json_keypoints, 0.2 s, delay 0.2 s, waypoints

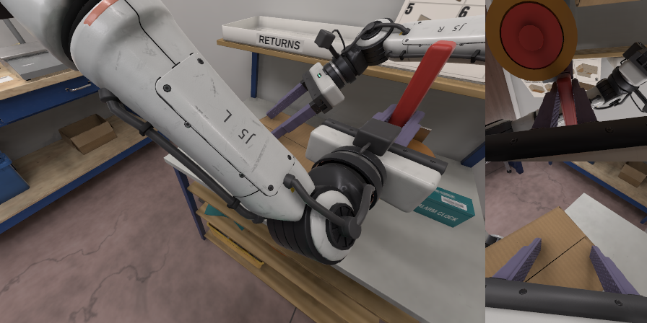R 573 -57 1010, 0 68 -73, 100 1 0, 90. L 417 -235 1134, 71 -70 0, 70 71 -6, 22. Base. Head 3 46. Camera 149 3 1296, 70 4 -71, 5 -100 0
{"right": {"points": [573.9, -138.4, 1098.0, 518.3, -57.0, 1010.0, 628.7, -56.3, 1010.2]}, "left": {"points": [331.5, -150.6, 1134.6, 431.6, -220.1, 1133.2, 402.1, -249.9, 1135.7]}, "base": [0.0, 0.0, 0.000], "head": [0.051, 0.798]}

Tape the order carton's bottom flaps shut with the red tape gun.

{"right": {"points": [573.8, -137.4, 1088.0, 518.2, -57.7, 998.5, 628.7, -56.9, 998.7]}, "left": {"points": [335.3, -148.7, 1160.9, 428.6, -224.8, 1160.9, 414.4, -239.4, 1161.5]}, "head": [0.056, 0.799]}
